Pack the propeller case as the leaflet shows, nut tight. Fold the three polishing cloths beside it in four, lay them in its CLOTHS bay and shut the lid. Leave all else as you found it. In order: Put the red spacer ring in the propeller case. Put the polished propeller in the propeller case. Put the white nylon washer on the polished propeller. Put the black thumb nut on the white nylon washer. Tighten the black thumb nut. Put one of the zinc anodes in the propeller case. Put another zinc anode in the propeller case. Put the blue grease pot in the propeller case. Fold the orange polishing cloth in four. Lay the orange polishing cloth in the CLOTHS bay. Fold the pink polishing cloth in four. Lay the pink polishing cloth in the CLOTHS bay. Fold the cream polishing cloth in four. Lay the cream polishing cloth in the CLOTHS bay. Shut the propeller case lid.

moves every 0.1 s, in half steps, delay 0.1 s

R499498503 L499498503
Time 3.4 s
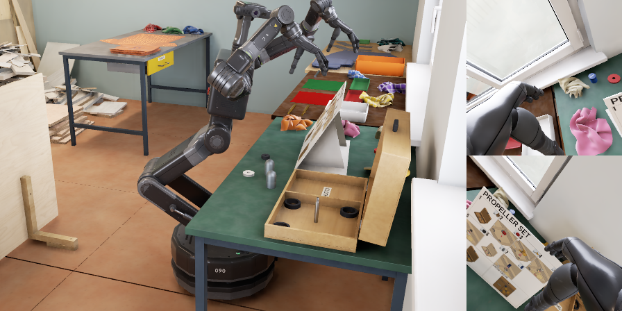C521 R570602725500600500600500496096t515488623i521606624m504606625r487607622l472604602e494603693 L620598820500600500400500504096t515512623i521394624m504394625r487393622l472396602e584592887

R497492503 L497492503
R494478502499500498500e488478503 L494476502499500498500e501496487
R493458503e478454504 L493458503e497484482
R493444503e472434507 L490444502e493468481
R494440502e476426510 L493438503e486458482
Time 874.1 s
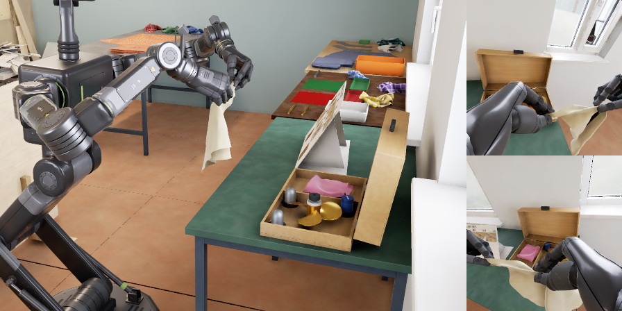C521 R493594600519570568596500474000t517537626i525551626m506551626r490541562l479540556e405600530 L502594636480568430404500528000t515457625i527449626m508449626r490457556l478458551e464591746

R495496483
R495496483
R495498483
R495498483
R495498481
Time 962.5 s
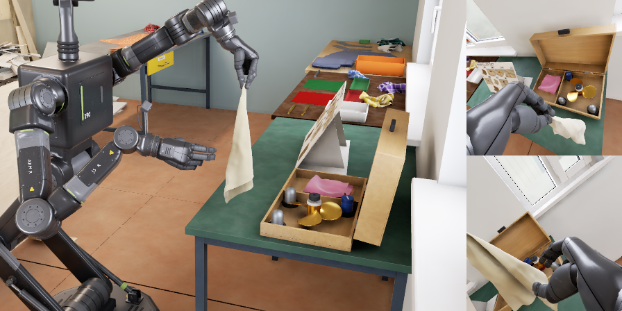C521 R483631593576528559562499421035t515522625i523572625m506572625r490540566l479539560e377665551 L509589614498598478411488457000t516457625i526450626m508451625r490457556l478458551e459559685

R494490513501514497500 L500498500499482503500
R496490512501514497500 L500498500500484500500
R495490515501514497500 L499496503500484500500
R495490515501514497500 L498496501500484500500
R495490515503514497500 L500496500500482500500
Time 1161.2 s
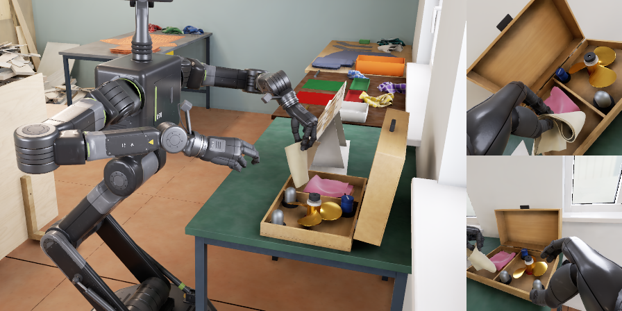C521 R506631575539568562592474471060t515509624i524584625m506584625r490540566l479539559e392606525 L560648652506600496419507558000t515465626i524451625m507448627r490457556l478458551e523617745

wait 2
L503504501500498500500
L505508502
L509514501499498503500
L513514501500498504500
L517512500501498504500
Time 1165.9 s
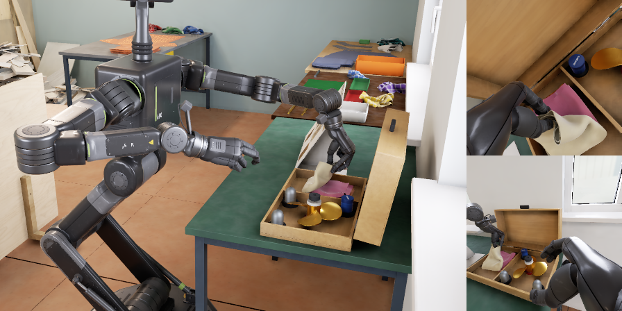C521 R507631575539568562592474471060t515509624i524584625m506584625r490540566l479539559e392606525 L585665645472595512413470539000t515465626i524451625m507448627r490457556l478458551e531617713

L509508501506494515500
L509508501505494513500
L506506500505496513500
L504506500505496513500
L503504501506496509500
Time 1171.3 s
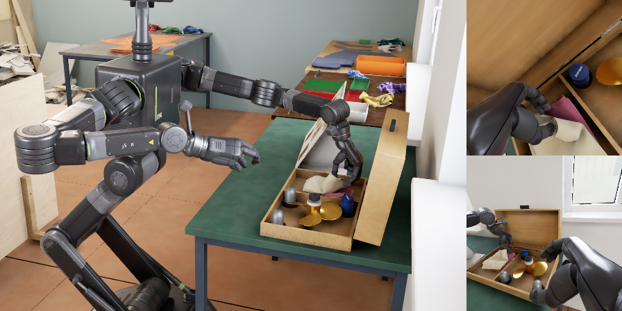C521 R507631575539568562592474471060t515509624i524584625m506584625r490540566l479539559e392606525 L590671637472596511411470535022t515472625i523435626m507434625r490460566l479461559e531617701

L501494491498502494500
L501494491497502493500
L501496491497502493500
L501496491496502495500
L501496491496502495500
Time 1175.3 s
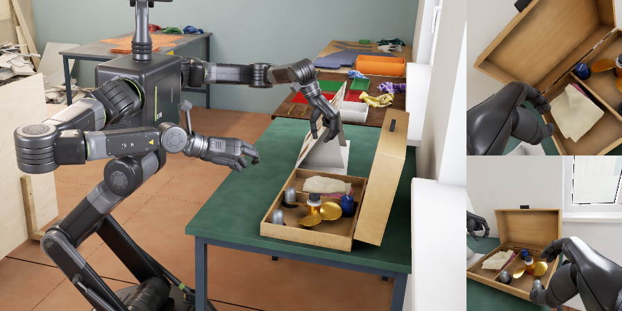C521 R507631575539568562592474471060t515509624i524584625m506584625r490540566l479539559e392606525 L574641656492600504410491543022t515472625i523435626m507434625r490460566l479461559e528609736

L488480524
L491484516
L495492510
L498496505
hold
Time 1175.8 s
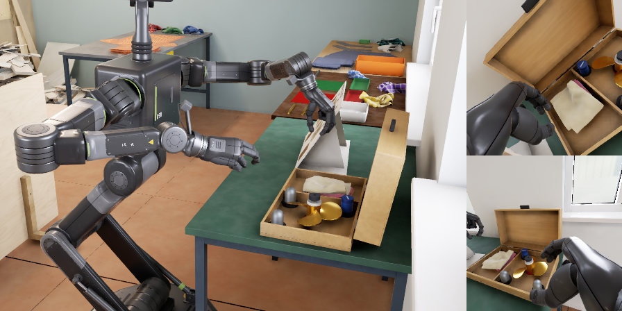C521 R507631575539568562592474471060t515509624i524584625m506584625r490540566l479539559e392606525 L572637660492600504410491543022t515472625i523435626m507434625r490460566l479461559e526608740

hold
L500498500t500505500i500495500m500495500
L500494496499500498500t500511500i500489500m500490500
L502490493499500496500t500516500i500484500m500485500
L502490493t500515500i500485500m500486500
L500490494499500496500
L500490494
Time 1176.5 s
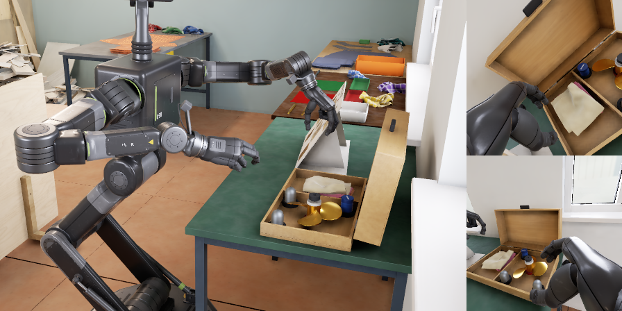C521 R507631575539568562592474471060t515509624i524584625m506584625r490540566l479539559e392606525 L572636659494600503410493543051t515486625i523420626m507420626r490460566l479461559e527607740

L502490493497498497500
L502490493
L502490493499500498500
L502490493499500498500
L502490493499500496500e502490499
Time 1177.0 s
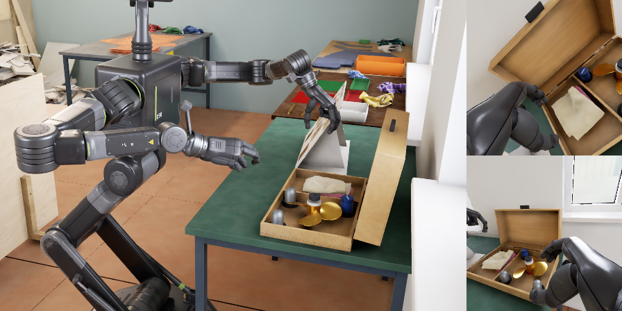C521 R507631575539568562592474471060t515509624i524584625m506584625r490540566l479539559e392606525 L573634656496600502410495543060t515491625i523416626m507416625r490460566l479461559e527607738

L502490493
L502490495499500496500
L502488493
L502488493499500496500
L502490493
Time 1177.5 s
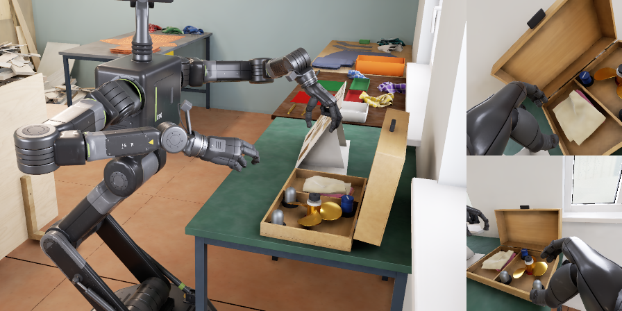C521 R507631575539568562592474471060t515509624i524584625m506584625r490540566l479539559e392607525 L573631654498600501410498543060t515491625i523416626m507416625r490460566l479461559e528605737

L500490494499498496500
L500490496
L500490494499500496500
L502492493
L502490493497500497500
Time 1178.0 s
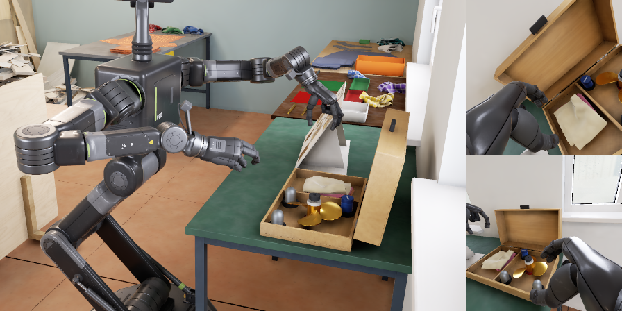C521 R507631575539568562592474471060t515509624i524584625m506584625r490540566l479539559e392607525 L574629652501600500409501542060t515491625i523416626m507416625r490460566l479461559e528604735

L502490493
L502490493
L502490493499500498500
L502490495499498496500
L502490495
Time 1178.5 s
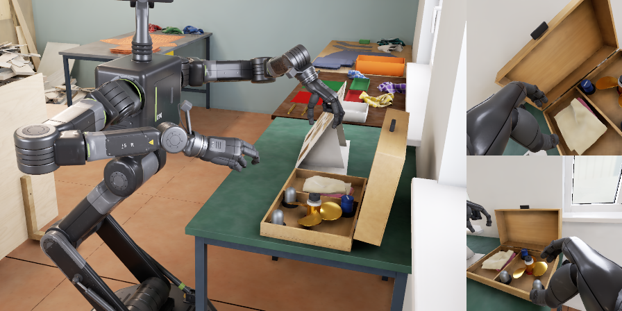C521 R507631575539568562592474471060t515509624i524584625m506584625r490540566l479539559e392607525 L574627650503600499409503542060t515491625i523416626m507416625r490460566l479461559e529604734

L500490494499500496500
L500490494
L500490494499500496500
L502490493
L502490493499500496500
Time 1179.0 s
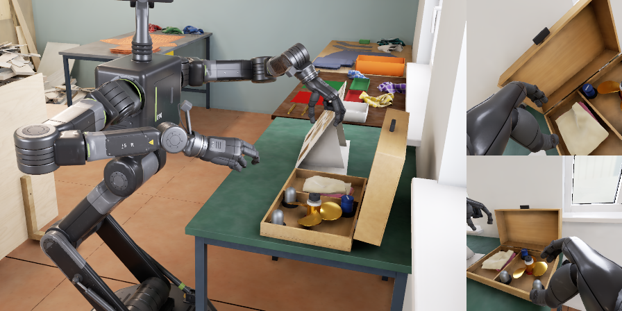C521 R507631575539568562592474471060t515509624i524584625m506584625r490540566l479539559e392607525 L575625648505600498409506541060t515491625i523416626m507416625r490460566l479461559e530603732

L502490493
L502490495499500496500
L502490495
L502490493499498496500
L502490493
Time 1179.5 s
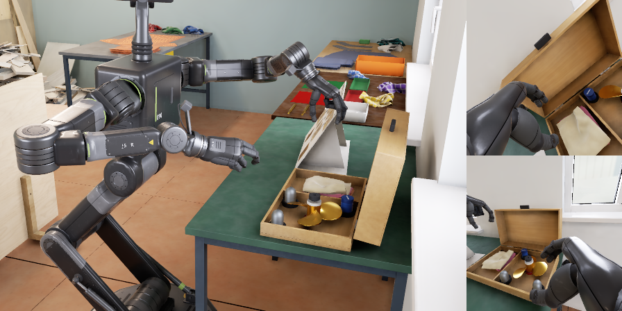C521 R507631575539568562592474471060t515509624i524584625m506584625r490540566l479539559e392607525 L575623645508600497409508541060t515491625i523416626m507416625r490460566l479461559e530602730

L500490494497500497500
L502490495
L502490495499500496500
L504490494
L502492493499498498500
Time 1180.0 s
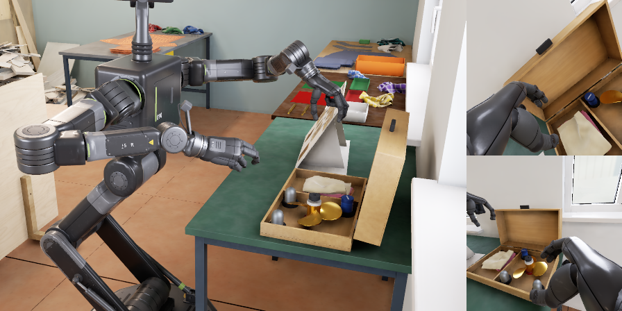C521 R507631575539568562592474471060t515509624i524584625m506584625r490540566l479539559e392607525 L576621643510599496409511541060t515491625i523416626m507416625r490460566l479461559e530602729

L502492493499498498500
L502492493499500496500
L502490493
L502490495499500496500
L504490494
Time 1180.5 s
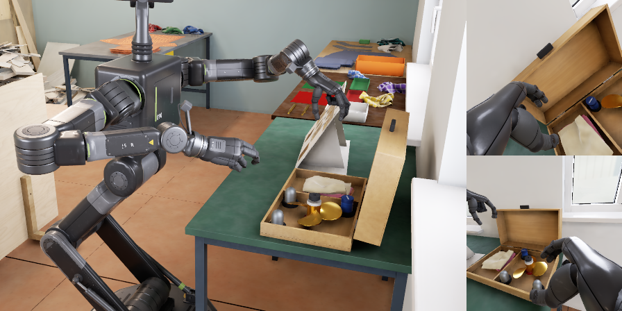C521 R507631575539568562592474471060t515509624i524584625m506584625r490540566l479539559e392607525 L577619641512599495409513540060t515491625i523416626m507416625r490460566l479461559e531601726

L504492494
L505494491497498499500
L503494492497498497500
L504494494
L504492494499500496500
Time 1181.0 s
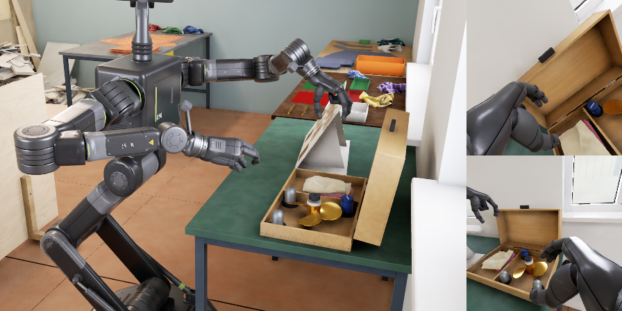C521 R507631575539568562592474471060t515509624i524584625m506584625r490540566l479539559e392607525 L578618638514599494409516539060t515491625i523416626m507416625r490460566l479461559e531600724

L506492493
L506492493
L504492494499500498500
L504492494499500496500
L504494494499498496500
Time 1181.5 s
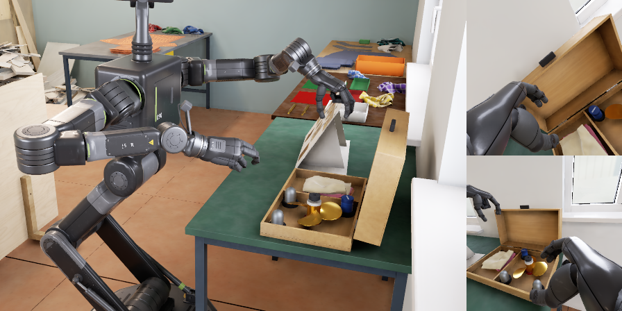C521 R507631575539568562592474471060t515509624i524584625m506584625r490540566l479539559e392607525 L580616636516599493409517539060t515491625i523416626m507416625r490460566l479461559e532600722

L506494493
L506494493499498498500
L506492493
L504492494499500496500
L504492494
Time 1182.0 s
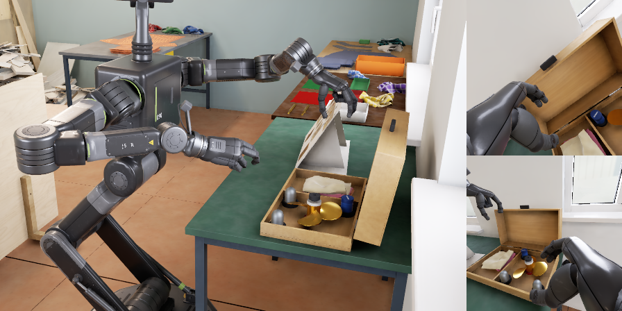C521 R507631575539568562592474471060t515509624i524584625m506584625r490540566l479539559e392607525 L581615634518598493409519537060t515491625i523416626m507416625r490460566l479461559e532599719

L507494495
L506494493499498498500
L506494493
L503494492499500496500
L506492493
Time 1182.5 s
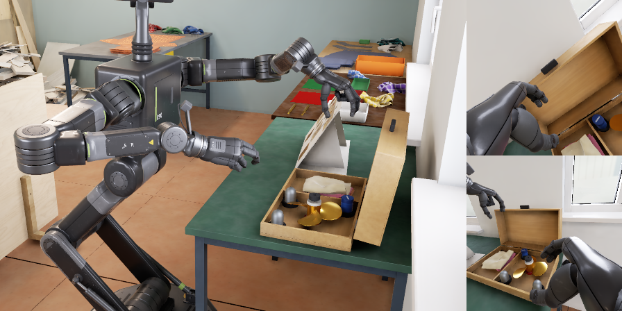C521 R507631575539568562592474471060t515509624i524584625m506584625r490540566l479539559e392606525 L583614631520598493409521537060t515491625i523416626m507416625r490460566l479461559e532598717

L506494493499500496500
L506494493
L504494494497498499500
L504492494497498499500
L504492494
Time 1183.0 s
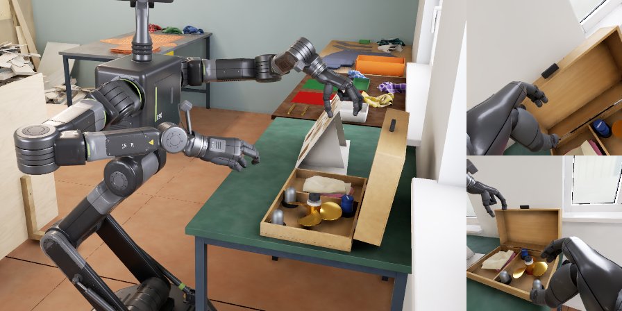C521 R507631575539568562592474471060t515509624i524584625m506584625r490540566l479539559e392606525 L585612629522597491410524536060t515491625i523416626m507416625r490460566l479461559e533598715

L504494494499500496500
L506494493
L506494493
L506492493499498498500
L504492494499498496500
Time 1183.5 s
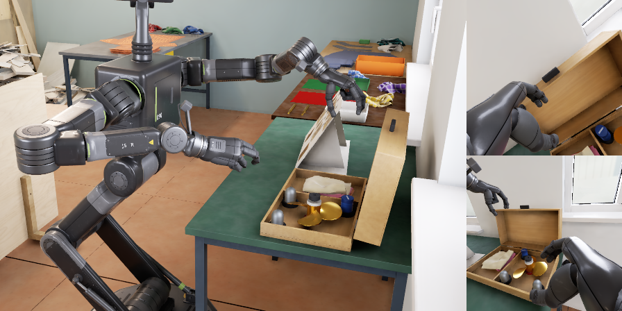C521 R507631575539568562592474471060t515509624i524584625m506584625r490540566l479539559e392606525 L586611627524597491410525536060t515491625i523416626m507416625r490460566l479461559e533598713

L503494492e500490489
L504494494
L506492493499500498500
L506494493499498496500
L506492493
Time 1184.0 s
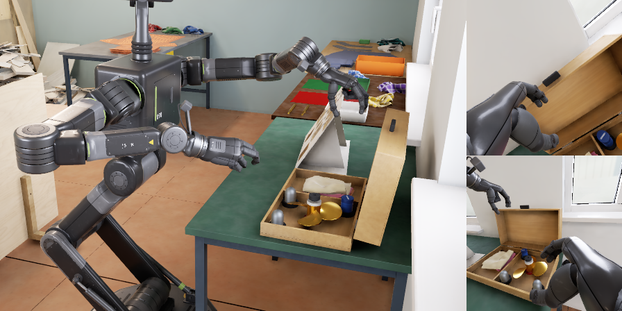C521 R507631575539568562592474471060t515509624i524584625m506584625r490540566l479539559e392606525 L588610624526596490410527535060t515491625i523416626m507416625r490460566l479461559e533596710

L504492494
L504492494499500498500
L504494494499500496500
L504494494
L506494493
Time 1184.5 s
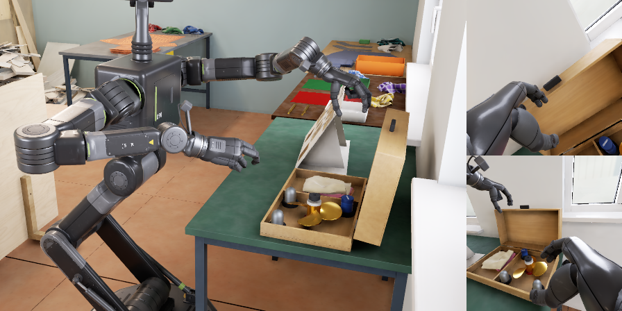C521 R507631575539568562592474471060t515509624i524584625m506584625r490540566l479539559e392606525 L589609622528595490411530534060t515491625i523416626m507416625r490460566l479461559e533596708

L506494493499498498500
L506494493499498496500
L506494493
L507494495
L506494493497500499500
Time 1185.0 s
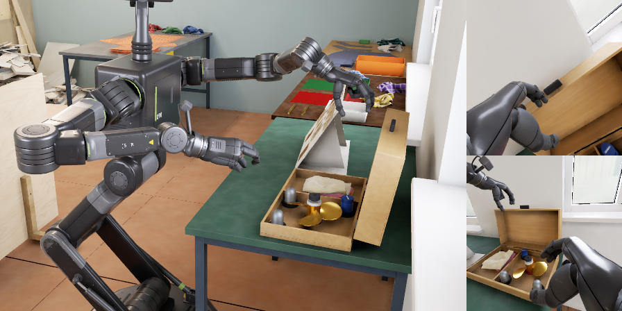C521 R507631574539568562592474471060t515509624i524584625m506584625r490540566l479539559e392606525 L591608620530595490411531533060t515491625i523416626m507416625r490460566l479461559e533595705

L504494494
L506494493499500496500
L507494495
L507496495
L507496495499498498500
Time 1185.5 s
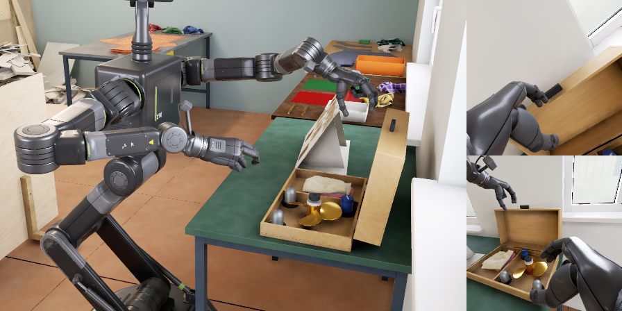C521 R507631574539568562592474471060t515509624i524584625m506584625r490540566l479539559e392606525 L593607617531594489411533533060t515491625i523416626m507416625r490460566l479461559e532595703

L509498494
L509498494
L509498496
L509496496499500498500
L507496497
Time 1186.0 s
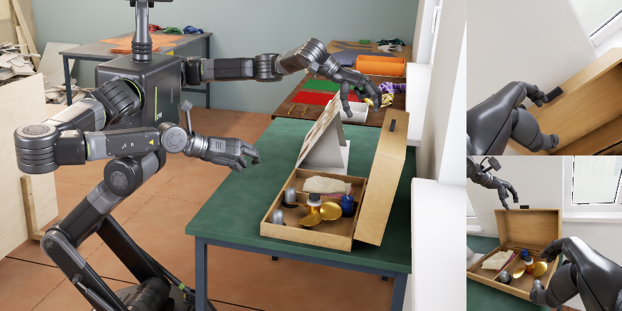C521 R507631574539568562592474471060t515509624i524584625m506584625r490540566l479539559e392606525 L596607615532594489411534532060t515491625i523416626m507416625r490460566l479461559e532595700

L507498495
L509498494
L509498496
L510498498499500498500
L507500497
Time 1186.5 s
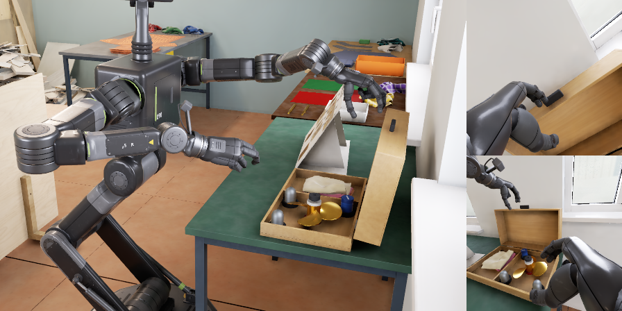C521 R507631574539568562592474471060t515509624i524584625m506584625r490540566l479539559e392606525 L598607614533594489412534532060t515491625i523416626m507416625r490460566l479461559e532594698

L509500496
L509500496
L509498496
L507498497
L509498496
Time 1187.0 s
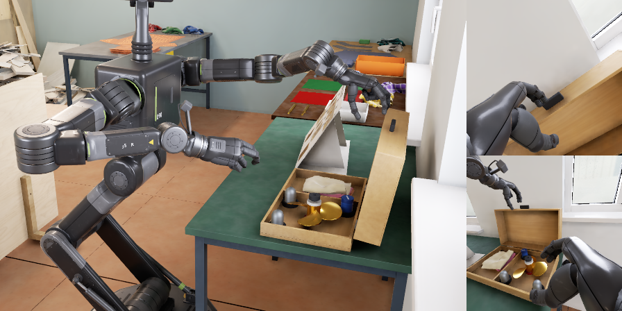C521 R507631574539568562592474471060t515509624i524584625m506584625r490540566l479539559e392606525 L601607612533594489412535532060t515491625i523416626m507416625r490460566l479461559e531594695

L509500496499500498500
L509500496
L508500499
L510498498
L509498496
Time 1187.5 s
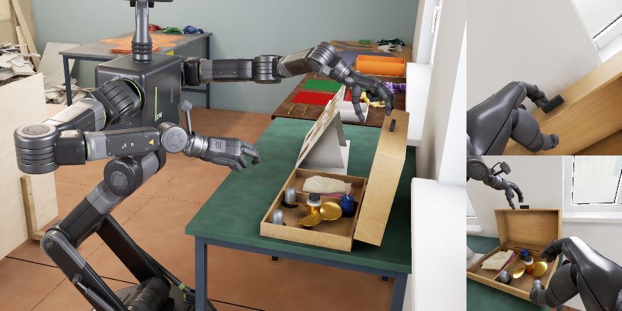C521 R507631574539568562592474471060t515509624i524584625m506584625r490540566l479539559e392606525 L604608611534593489412536532060t515491625i523416626m507416625r490460566l479461559e531594692

L509498496
L507500497499498498500
L508500499
L509500496
L509500496
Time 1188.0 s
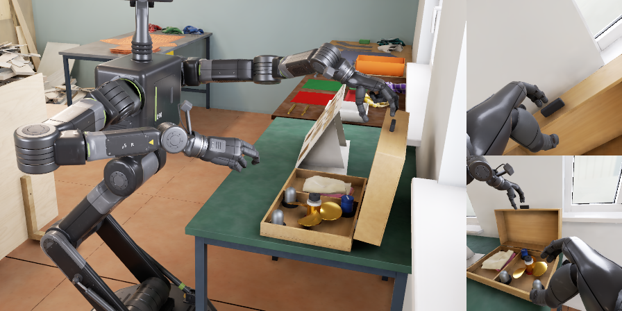C521 R507631574539568562592474471060t515509624i524584625m506584625r490540566l479539559e392606525 L606608609534593489412536531060t515491625i523416626m507416625r490460566l479461559e530594689

L509500496
L510500498
L509500496497500499500
L507500497
L506502500
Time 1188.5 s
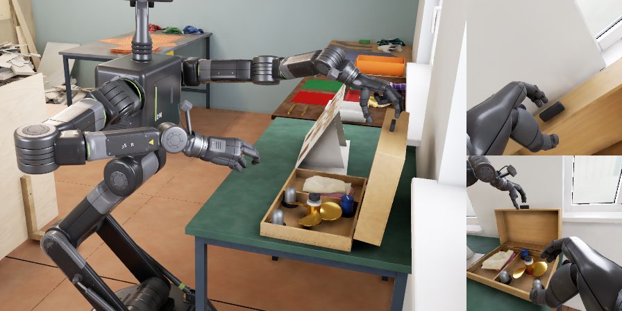C521 R507631574539568562592474471060t515509624i524584625m506584625r490540566l479539559e392606525 L609609608534593488412536531060t515491625i523416626m507416625r490460566l479461559e529594686

L506504500
L506506498
L506508498
L506508498
L504508499
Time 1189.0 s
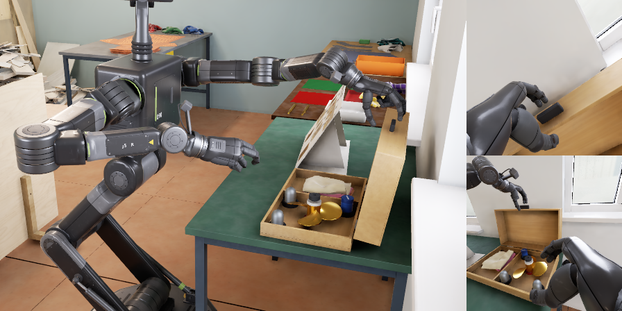C521 R507631574539568562592474471060t515509624i524584625m506584625r490540566l479539559e392606525 L611611606535593488412537530060t515491625i523416626m507416625r490460566l479461559e529594684

L501508502499500498500
L499510503
L500510504
L499510503500500500500
L499508503
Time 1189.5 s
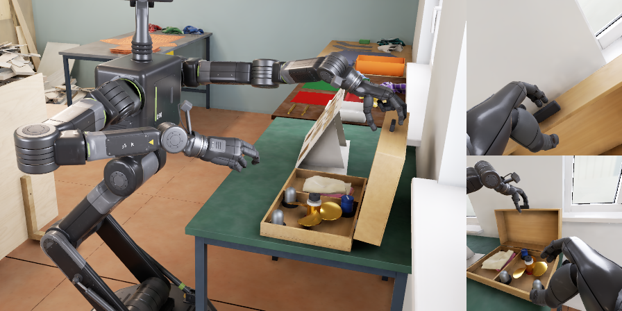C521 R507631575539568562592474471060t515509624i524584625m506584625r490540566l479539559e392606525 L612614606535593488412537530060t515491625i523416626m507416625r490460566l479461559e529596683

L496510501
L497508503
L495510504
L498506505
Le501496502
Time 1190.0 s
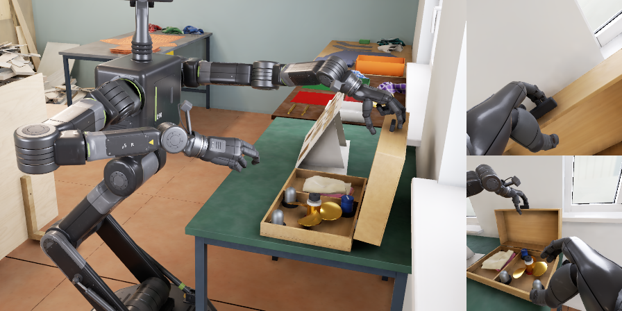C521 R507631574539568562592474471060t515509624i524584625m506584625r490540566l479539559e392606525 L611617606535593488412537530060t515491625i523416626m507416625r490460566l479461559e529598684

hold
hold
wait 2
Li500501500
L495498504
L491496506t500499500m500501500
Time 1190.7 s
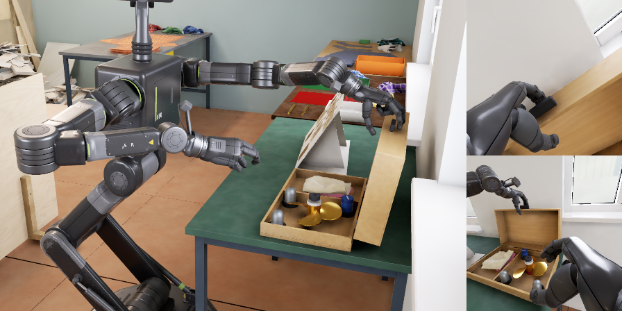C521 R507631574539568562592474471060t515509624i524584625m506584625r490540566l479539559e392606525 L611617606535593488412537530060t515491625i523416626m507416625r490460566l479461559e529597684

L490496506t501496500m500502500
L488496509t501500500m500501500
L486496508499500498500t501500500
L486496508i500502500
L486496508499500498500
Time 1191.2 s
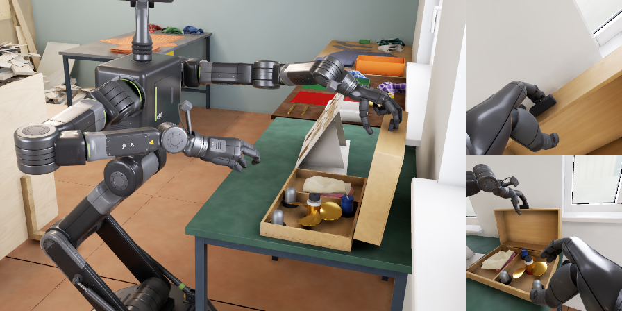C521 R507631574539568562592474471060t515509624i524584625m506584625r490540566l479539559e392606525 L609616607536592487413538530058t515490625i524416626m507417625r490460566l479461559e530598687

L486496508499500498500t500499500i501500500
L485496506t500496500i500501500m499502500r500500499
L488494507t500492499i500504500m499504499r500500498l500500498
L488494507t500492499m500505499r500500497l501500497
L488492507501500502500t499502500i500502500m500501500r500500499l501500500
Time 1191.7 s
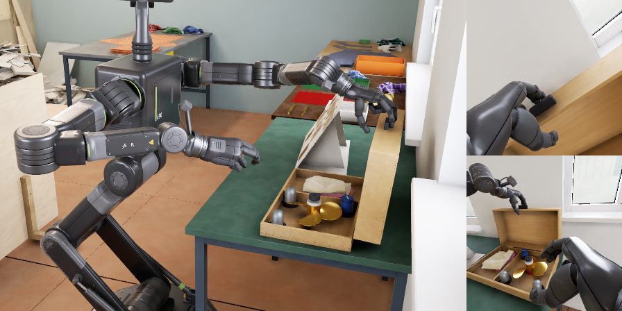C521 R507631575539568562592474471060t515509624i524584625m506584625r490540566l479539559e392606525 L606616608537592487413539530052t516485624i524417626m506418625r490460565l479461558e531599691

L488492507t499503501i500502500m500501501r500500502l500500502
L487492505501500504500r500500502l500500502
L487492505t500501500m500502500
L487492505501500504500t500499500i500501500
L488494507500500504500i500503499m500502499
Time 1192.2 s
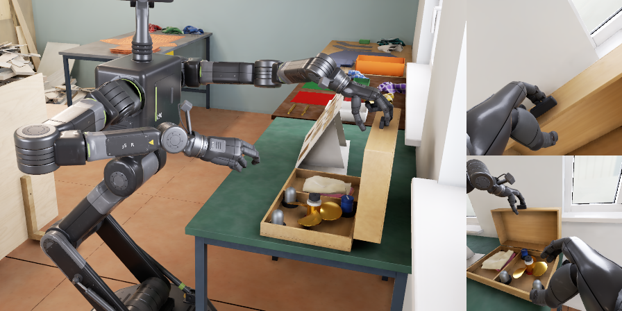C521 R507631574539568562592474471060t515509624i524584625m506584625r490540566l479539559e392606525 L603615609535593488412537531052t515486625i524419626m506419626r490460566l479461559e531598692

L486494508500500504500i500503500
L488492507501500504500t500498500i500501500
L488492507501500504500t500494499i500502500m500503499r500499499l500500499
L488492507501500504500t500492499i499503500m500504500r500500497l500500497
L488494507501500504500t501491498i499504499m500505499l501500497
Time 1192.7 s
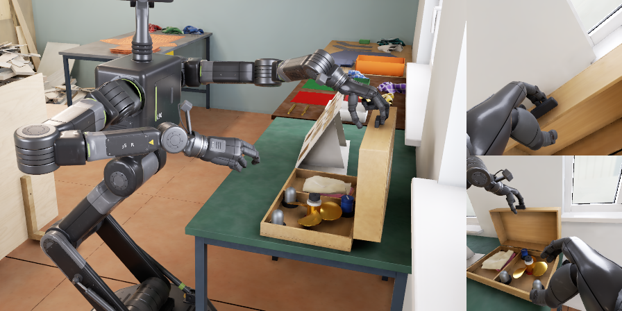C521 R507631574539568562592474471060t515509624i524584625m506584625r490540566l479539559e392606525 L600614610531594489411533531046t515482624i524421625m506421625r490460565l479461559e531597693

L488494507501500504500t500503500i500501500m500501500r500500501l500500501
L488494507502500506500t500504500i500501500m500501500l500500502
L488494507t500505501r500500502
L487494505501500504500t500501500m500500501r500500501l500500501
L488494507501500504500t500498500i500501500m500501500
